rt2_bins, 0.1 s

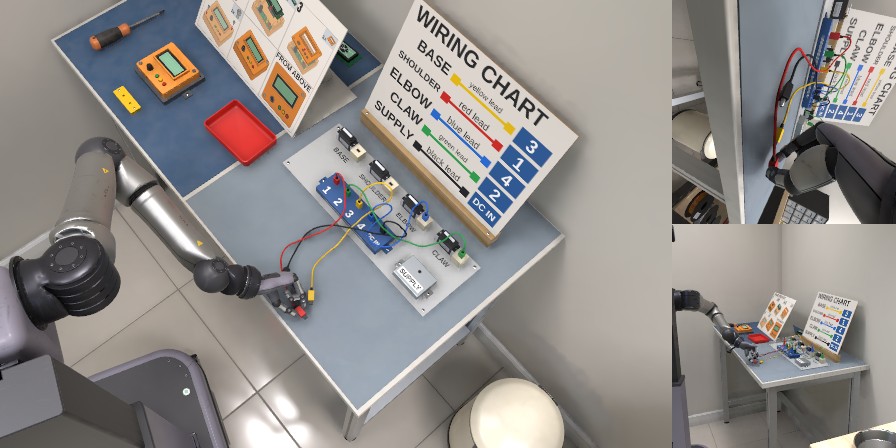R -10 -482 23, -72 -27 -64, 35 -94 0, 4, tips 13 28 104, 13 50 105, 6 38 54, -8 35 48. Base. Camera -394 -377 1286, 38 -18 -91, -38 -93 2

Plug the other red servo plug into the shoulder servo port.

0 136 134 127 130 126 109 255 128 128 128 128 128 128 128 128 129 128 128 128 128 128 128
